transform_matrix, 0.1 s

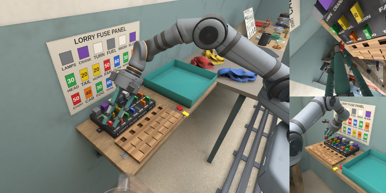R 639 268 85, -1 66 -75, 1 -75 -66, 34. Base. Camera 265 519 542, 50 -62 -61, -76 -65 3
matrix: 1.000 0.012 -0.009 0.639 0.015 -0.755 0.656 0.268 0.001 -0.656 -0.755 0.085; gripper: 0.034
base: 0.000 0.000 0.000

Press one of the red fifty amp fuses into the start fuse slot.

matrix: 1.000 0.010 -0.012 0.646 0.015 -0.729 0.685 0.254 -0.002 -0.685 -0.729 0.085; gripper: 0.026
